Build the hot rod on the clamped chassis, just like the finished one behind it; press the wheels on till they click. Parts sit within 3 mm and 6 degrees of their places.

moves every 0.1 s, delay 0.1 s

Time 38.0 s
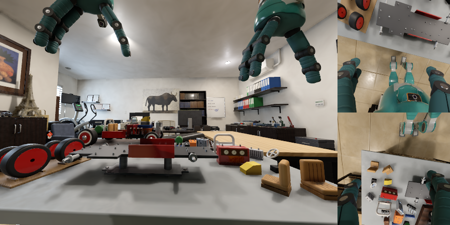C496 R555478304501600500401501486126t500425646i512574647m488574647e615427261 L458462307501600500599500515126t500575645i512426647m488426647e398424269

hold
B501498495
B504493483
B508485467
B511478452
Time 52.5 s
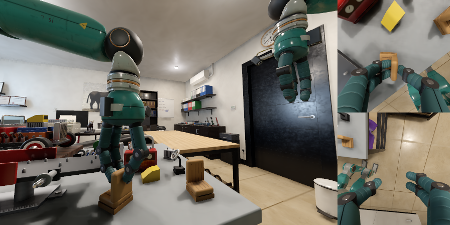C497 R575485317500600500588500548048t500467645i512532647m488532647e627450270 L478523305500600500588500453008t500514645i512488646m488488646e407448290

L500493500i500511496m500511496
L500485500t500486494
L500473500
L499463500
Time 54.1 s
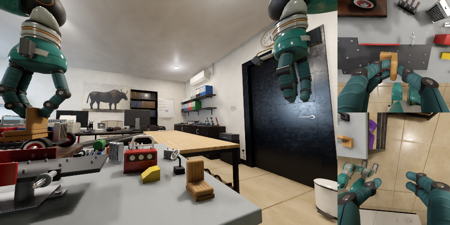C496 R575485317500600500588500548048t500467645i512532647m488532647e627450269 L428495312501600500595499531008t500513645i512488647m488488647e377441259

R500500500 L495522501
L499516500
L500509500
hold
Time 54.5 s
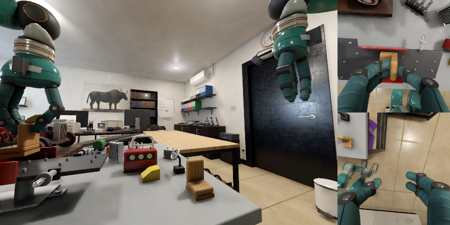C497 R575485317500600500588500548048t500467645i512532647m488532647e627450270 L426503312500600500594500533008t500513645i512488647m488488647e375444258

hold
hold
L503500501500500502500
L505502502499500504500
L504505502499500503500
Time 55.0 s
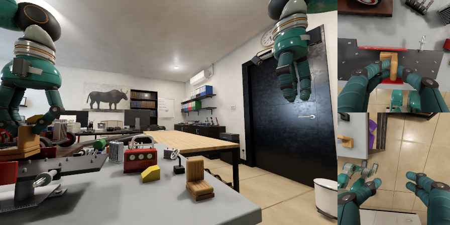C496 R575485317500600500588500548048t500467645i512532647m488532647e627450270 L426504313499600500595501533008t500513645i512488647m488488647e376444259

L502508501
L500508500
L499507500
L500505500
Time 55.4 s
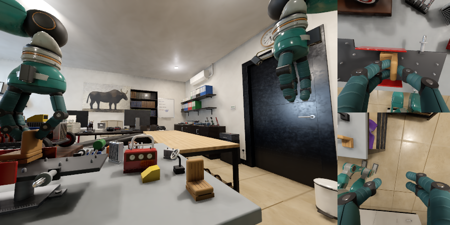C497 R575485317500600500588500548048t500467645i512532647m488532647e627450270 L427507313496600499594504533008t500513645i512488647m488488647e377445261

L500504500
L500503500
hold
hold
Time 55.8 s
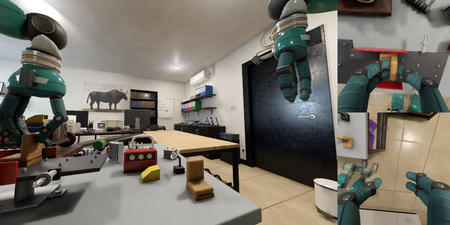C496 R575485317500600500588500548048t500467645i512532647m488532647e627450270 L427508313496600499594504533008t500513645i512488647m488488647e377445261

Lt500493498i500506498m500506498
Lt500501500i500501500m500501500
Lt500502500i500498500m500499500
Lt500503500i500497500m500497500
Lt500503500i500496500m500496500
Lt500503500
Li500497500m500497500
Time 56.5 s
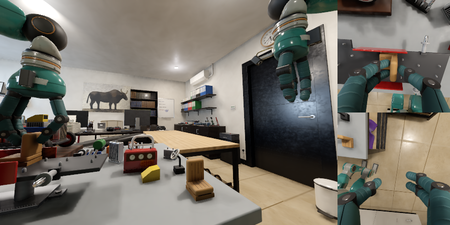C497 R575485317500600500588500548048t500467645i512532647m488532647e627450270 L427509313496600499594504533015t500517645i512484647m488484647e377445261

hold
L500497500t500501500
L500491500
L500481500
L500469500
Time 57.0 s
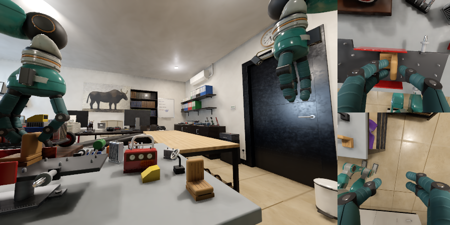C497 R575485317500600500588500548048t500467645i512532647m488532647e627450270 L427507313496600499594504533019t500519645i512482647m488482647e377445261

L500464504500498501500e506485499
L500465511500495500500
L500481521500486500500t500508500i500492500m500492500
L500508533500473499500t500509500i500491500m500491500
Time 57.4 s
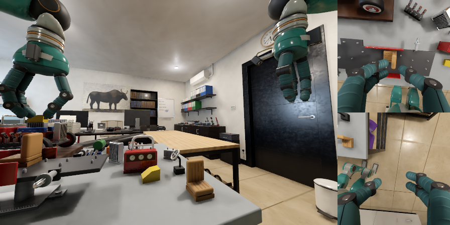C496 R575485317500600500588500548048t500467645i512532647m488532647e627450270 L427493315496600499593504536019t500519645i512482647m488482647e379440261

L500527541500466499500t500508500
L500536544501464499500
L501537545502465499500e519512528
L501538545502465499500e521514528
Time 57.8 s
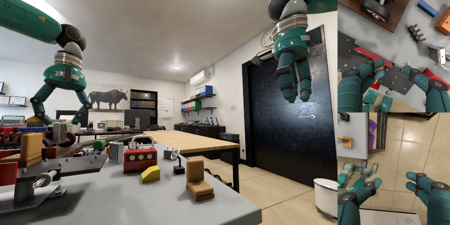C497 R575485317500600500588500548048t500467645i512532647m488532647e627450270 L427501332498600498567503574037t500528645i512474647m488474647e386443272

L501535541502468500500e522515527
L500532536502472500500
L500523527502479500500
L500515517502486500500
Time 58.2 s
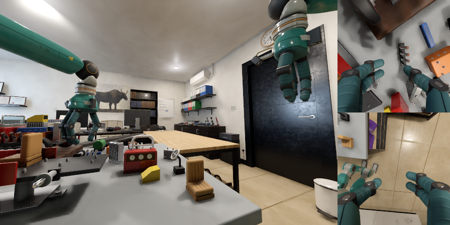C497 R575485317500600500588500548048t500467645i512532647m488532647e627450270 L428516350500600499525501597038t500528645i512473647m488473647e396450284

L500508509501492500500
L500503503
hold
hold
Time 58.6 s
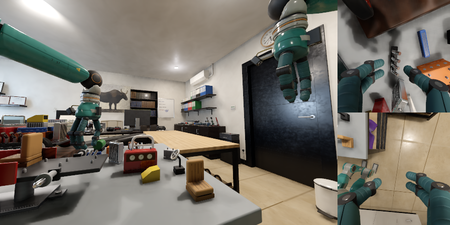C497 R575485317500600500588500548048t500467645i512532647m488532647e627450270 L428521355500600500510500599038t500528645i512473647m488473647e399453287

L500500500
L500502500
L500505500
L500511500
L500518500
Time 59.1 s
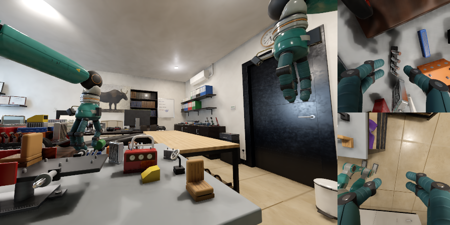C496 R575485317500600500588500548048t500467645i512532647m488532647e627450270 L428522355500600500511500599038t500528645i512473647m488473647e399453287

L500522500
L500523500
L500519500
L500513500
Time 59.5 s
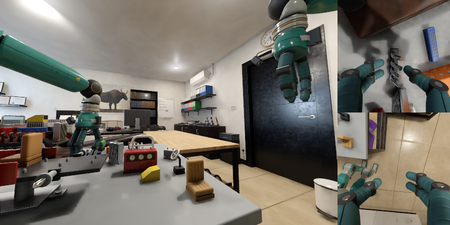C497 R575485317500600500588500548048t500467645i512532647m488532647e627450270 L428530355500600500511500599038t500528645i512473647m488473647e399457288

L500506500
hold
L500501500t500495500i500506500m500506500
hold
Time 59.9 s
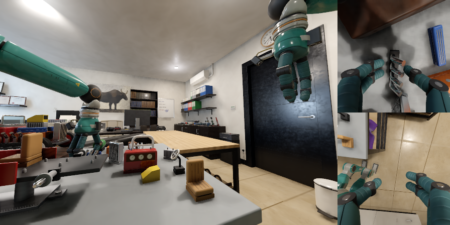C496 R575485317500600500588500548048t500467645i512532647m488532647e627450270 L428534355500600500511500599038t500528645i512473647m488473647e399459289

Lt500495500
Lt500495500i500506500m500506500
Lt500495500i500506500m500506500
Lt500495500i500506500m500506500
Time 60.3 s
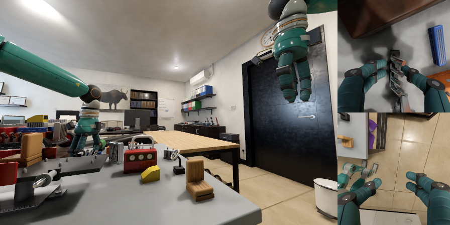C496 R575485317500600500588500548048t500467645i512532647m488532647e627450270 L428534355500600500511500599026t500522645i512479647m488479647e399459289

Lt500495500i500506500m500506500
Lt500495500i500506500m500506500
Lt500500501i500506500m500506500
Lt500497499i500503499m500503499
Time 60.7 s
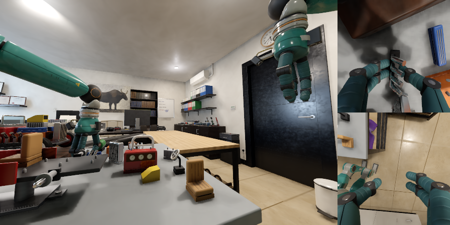C496 R575485317500600500588500548048t500467645i512532647m488532647e627450270 L428534355500600500511500599015t500518646i512485648m488485647e399459289

Lt500490496i500507497m500506497
Lt500484493i500510495m500509495
L500498500t500484493i500511495m500511495
L500492500i500512495
L500480500
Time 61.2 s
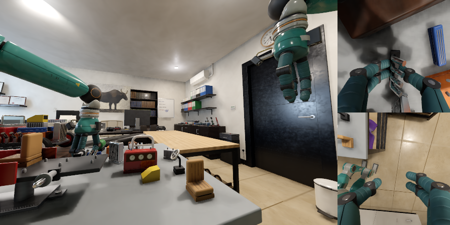C497 R575485317500600500588500548048t500467645i512532647m488532647e627450270 L428534355500600500511500599013t500516645i512486647m488486646e399459289

L500467500
L499459500
L498455499
L493458492500498500500e495478488
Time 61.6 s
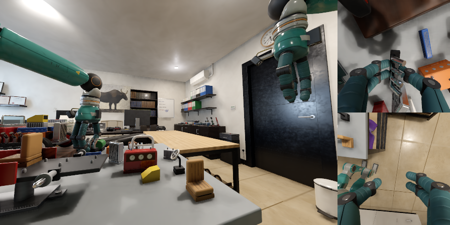C496 R575485317500600500588500548048t500467645i512532647m488532647e627450270 L428521355500600500511500599013t500516645i512486647m488486646e398453287

L483464480500495500500
L472476469500491500500
L464488460500489500500
L461496456500488500500
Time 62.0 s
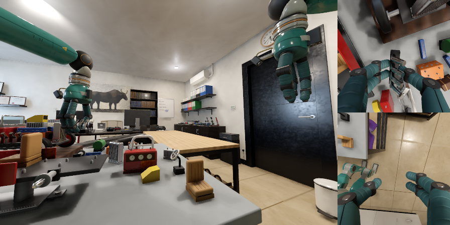C497 R575485317500600500588500548048t500467645i512532647m488532647e627450270 L421506347500600501503499600013t500516645i512486647m488486646e391445278

L461498455499487500500
L461499455499487500500
L461499455499488500500
L464500458500488500500
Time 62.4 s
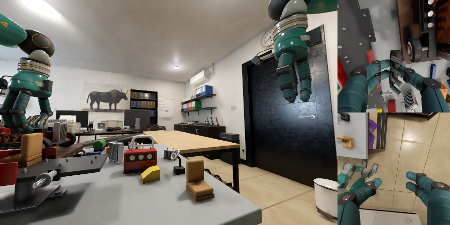C497 R575485317500600500588500548048t500467645i512532647m488532647e627450269 L403504327500600501484499599013t500516645i512486647m488486646e375445258

L467503463500489500500
L476510472499492500500
L486520484499496500500
L493522493
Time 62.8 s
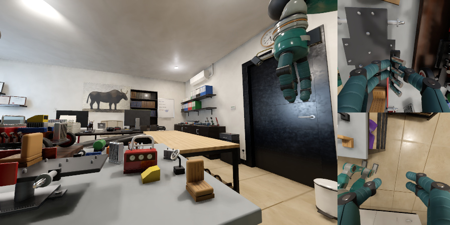C496 R575485317500600500588500548048t500467645i512532647m488532647e627450270 L389506311500600501469499595013t500516645i512486647m488486646e367449240

L498519498
L500512500
L500505500
hold
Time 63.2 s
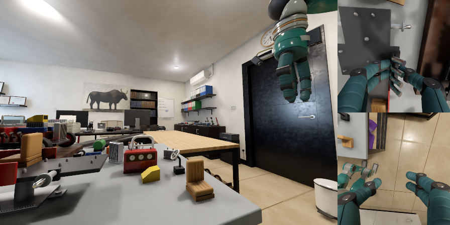C497 R575485317500600500588500548048t500467645i512532647m488532647e627450270 L387514310500600500468500595013t500516645i512486647m488486646e366451238

hold
hold
L501504500499499500500
L501507500497498500500e502497505
L500508500
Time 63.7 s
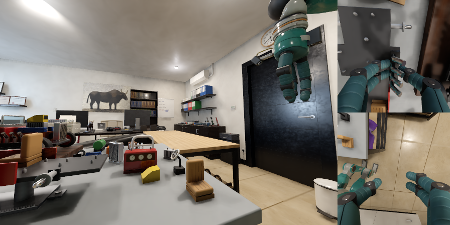C496 R575485317500600500588500548048t500467645i512532647m488532647e627450270 L387515309500600500467500594013t500516645i512486647m488486646e366451238

L500506501
L500506500
L500506500
L500504500
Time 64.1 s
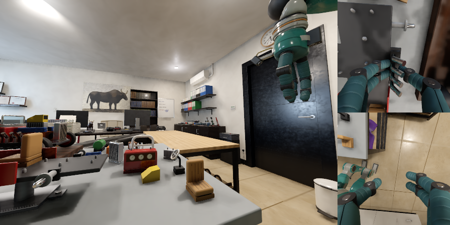C496 R575485317500600500588500548048t500467645i512532647m488532647e627450270 L387518309500600498466502594013t500516645i512486647m488486646e366450240

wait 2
Lt500492497i500506498m500505498
Lt500501500i500501500m500501500
Lt500502500i500499500m500499500
Lt500502500i500497500m500497500
Lt500503500i500496500m500496500
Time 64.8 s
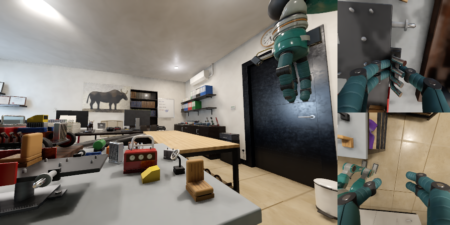C496 R575485317500600500588500548048t500467645i512532647m488532647e627450270 L387519309500600498466502594016t500518645i512486646m488485646e366451240

Lt500508500i500490500m500490500
Li500487501m500488501
Li500487501m500488501
Li500489501m500490501
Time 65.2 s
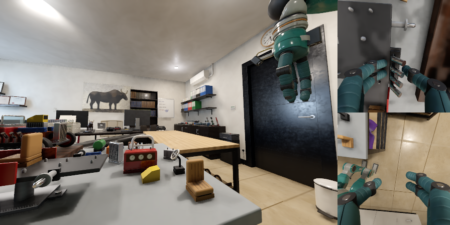C496 R575485317500600500588500548048t500467645i512532647m488532647e627450270 L387519310500600498466502594031t500525645i512477646m488477646e366451240

Lm500492501
L500498499
L500492499m500497501
L499481500i500502500m500502500
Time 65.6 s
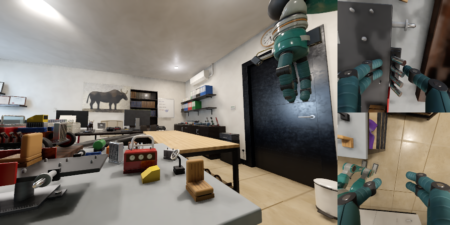C497 R575485317500600500588500548048t500467645i512532647m488532647e627450270 L388518309500600498466502594040t500527645i512469647m488469647e366450240

L497468500i500505500m500505500
L487465496500501500500t500511500i500494500m500494500
L470473490500503500500t500519500i500484500m500484500
L455484485501505500500t500521500i500481500m500480500
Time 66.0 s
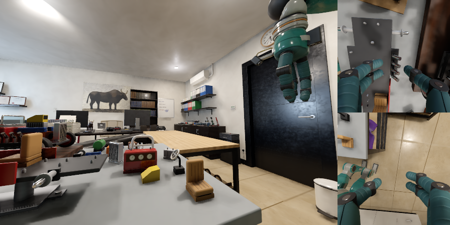C497 R575485317500600500588500548048t500467645i512532647m488532647e627450270 L383505308500600498467502595046t500532646i512468647m488469647e366449238

L446496482501505500500
L443503481500505500500
L442504481500505500500
L442504482500506501500
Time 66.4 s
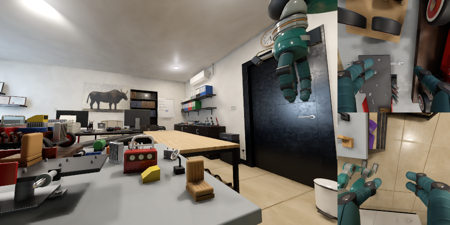C496 R575485317500600500588500548048t500467645i512532647m488532647e627450270 L359504301501600499475501597080t500549646i512453647m488452647e364452228

L443504482500506501500
L443504481501506501500
L443504481501505500500
L449508484500505500500
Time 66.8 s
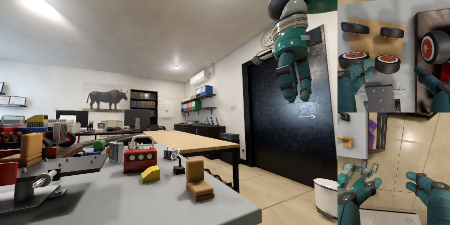C497 R575485317500600500588500548048t500467645i512532647m488532647e627450270 L334505293501600500483500599080t500549645i512452647m488451647e363454224

L461514488500504501500
L476517493500503501500
L490517497
L498512500
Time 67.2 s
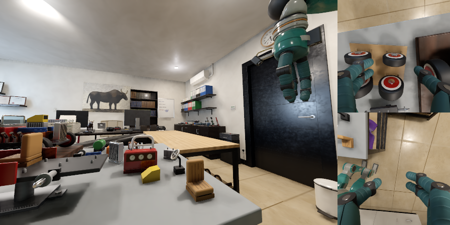C497 R575485317500600500588500548048t500467645i512532647m488532647e627450270 L319511288501600500488500599080t500549645i512452647m488451647e363455228

hold
L501501500
hold
hold
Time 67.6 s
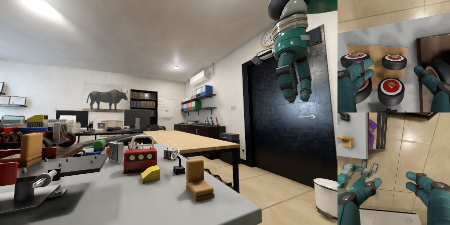C496 R575485317500600500588500548048t500467645i512532647m488532647e627450270 L319514288500600500488500599080t500549645i512452647m488451647e363455228

L501503501
L501508501
L501515501
L501521501
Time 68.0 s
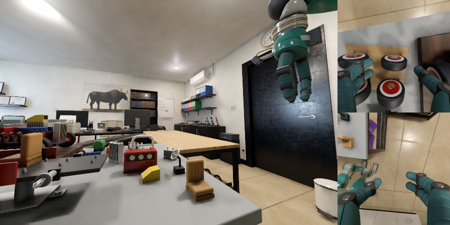C496 R575485317500600500588500548048t500467645i512532647m488532647e627450270 L319516288500600500488500599080t500549645i512452647m488451647e363455228

L500524500
L500523500
L500517500
L500510500
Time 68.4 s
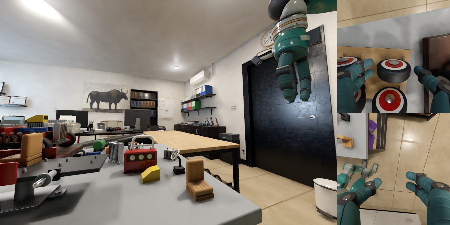C497 R575485317500600500588500548048t500467645i512532647m488532647e627450270 L319526289500600500488500599080t500549645i512452647m488451647e362457229

L500504500
L500501500t500495500i500504500m500504500
Lt500494500
Li500504500m500504500
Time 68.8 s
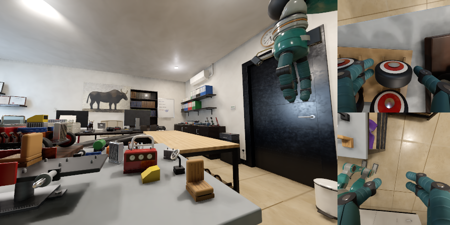C496 R575485317500600500588500548048t500467645i512532647m488532647e627450270 L319528289500600500488500599077t500547646i512454647m488453647e362457229

Li500505500m500505500
Li500505500m500505500
Lt500496500i500505500m500505500
Lt500495500i500505500m500505500
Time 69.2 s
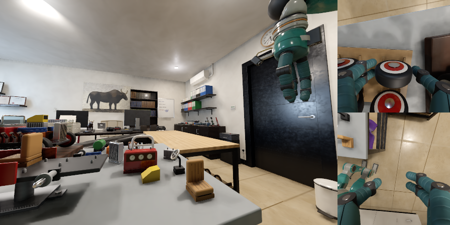C496 R575485317500600500588500548048t500467645i512532647m488532647e627450270 L319528289500600500488500599068t500544645i512459647m488458647e362457229

Lt500501500i500505500m500505500
Lt500493499i500505499m500505499
Lt500477496i500516497m500516497
Lt500462489i500525494m500525494
Lt500460487i500528493m500529493
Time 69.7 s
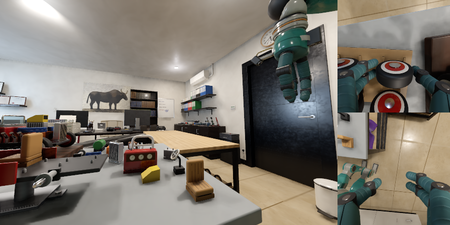C497 R575485317500600500588500548048t500467645i512532647m488532647e627450270 L319528289500600500488500599063t500542645i512462647m488461646e362457229

L500499500t500460486i500531492m500531492
L500494500t500461487m500532492
L500486500
L500474500i500517496m500538490
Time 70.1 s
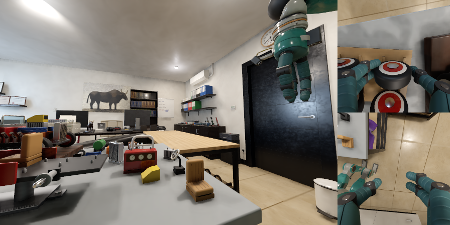C497 R575485317500600500588500548048t500467645i512532647m488532647e627450270 L319527289500600500488500599055t500537644i512471645m488459646e362457229

L500463500
L503457502
L508457505500502500500
L517467512500515500500
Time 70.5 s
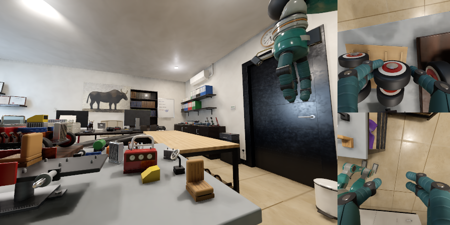C496 R575485317500600500588500548048t500467645i512532647m488532647e627450270 L320512289500600501488499599054t500537644i512472645m488459646e363455228

L527480519500528500500
L537491525499536500500
L543499528499540500500
L546502531500542500500
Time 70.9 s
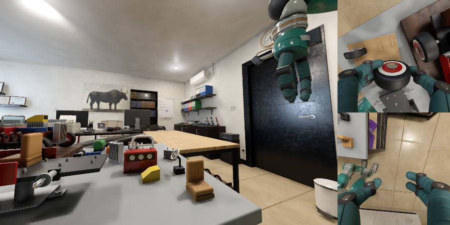C496 R575485317500600500588500548048t500467645i512532647m488532647e627450270 L331502296500600500524500597054t500537644i512472645m488459646e363453230

L545502530500541499500e504495514
L544503529500540499500
L541504527500538499500
L532511521500532500500
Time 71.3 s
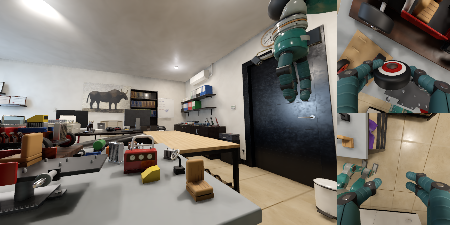C497 R575485317500600500588500548048t500467645i512532647m488532647e627450270 L351502309500600500577500564054t500537644i512472645m488459646e365452236

L522515515501523500500
L513522509500512499500
L508527505
L503529502
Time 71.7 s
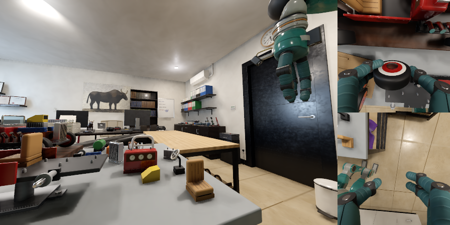C496 R575485317500600500588500548048t500467645i512532647m488532647e627450270 L362509316500600500595500532054t500537644i512472645m488459646e366453242

L501528500
L500523500
L500516500
L500508500
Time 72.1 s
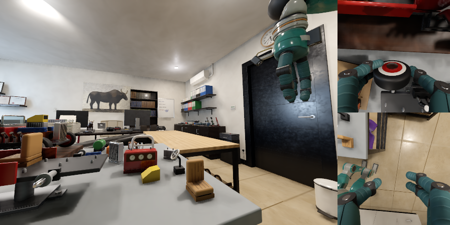C496 R575485317500600500588500548048t500467645i512532647m488532647e627450270 L363521317501600500595499533054t500537644i512472645m488459646e365455243

L500502500
hold
hold
L502501499498502499500
L504501498496503498500
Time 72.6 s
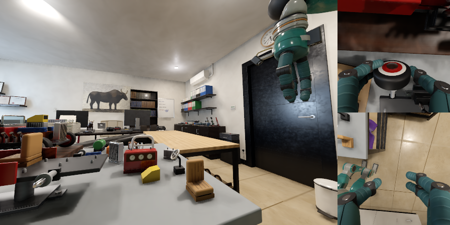C496 R575485317500600500588500548048t500467645i512532647m488532647e627450270 L363523317501600500595499533054t500537644i512472645m488459646e365456243

L504501495497503499500
L504501491
L504500489
L504499489
